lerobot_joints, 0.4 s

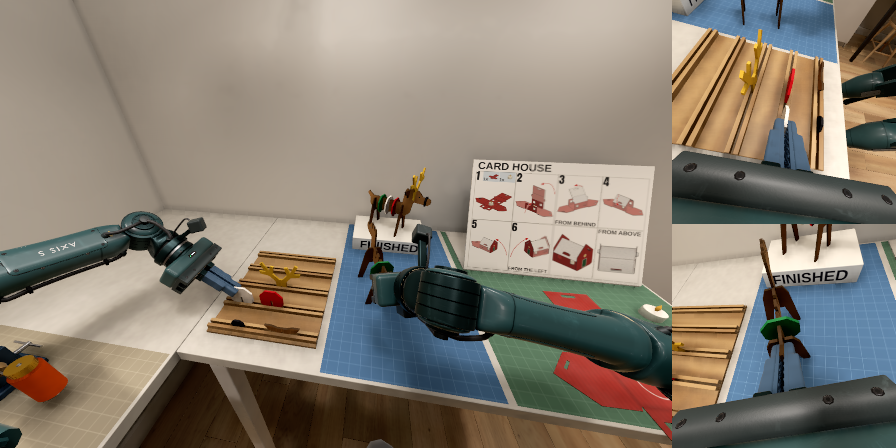R joints 69 32 -76 128 -151 88 72, 466 -37 91, 74 22 -64, 28 -96 -1, 3. L joints 75 78 -84 96 -44 70 -84, 424 294 56, 1 -76 -65, -100 -1 0, 3. Torso joints 280. Base. Camera 118 15 431, 84 14 -52, 16 -99 0
{"right_j1.pos": 69.2, "right_j2.pos": 31.9, "right_j3.pos": -76.1, "right_j4.pos": 128.2, "right_j5.pos": -151.0, "right_j6.pos": 87.9, "right_j7.pos": 72.0, "right_grip.pos": 3, "left_j1.pos": 75.4, "left_j2.pos": 77.5, "left_j3.pos": -84.4, "left_j4.pos": 95.7, "left_j5.pos": -43.8, "left_j6.pos": 70.1, "left_j7.pos": -83.9, "left_grip.pos": 3, "t1.pos": 279.5, "forward.pos": 0.0, "left.pos": 0.0, "turn_left.pos": 0.0}

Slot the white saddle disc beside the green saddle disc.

{"right_j1.pos": 69.2, "right_j2.pos": 31.9, "right_j3.pos": -76.1, "right_j4.pos": 128.3, "right_j5.pos": -151.0, "right_j6.pos": 88.0, "right_j7.pos": 72.0, "right_grip.pos": 0, "left_j1.pos": 86.6, "left_j2.pos": 77.7, "left_j3.pos": -83.3, "left_j4.pos": 96.9, "left_j5.pos": -42.9, "left_j6.pos": 77.3, "left_j7.pos": -74.1, "left_grip.pos": 0, "t1.pos": 279.2, "forward.pos": 0.0, "left.pos": 0.0, "turn_left.pos": 0.0}
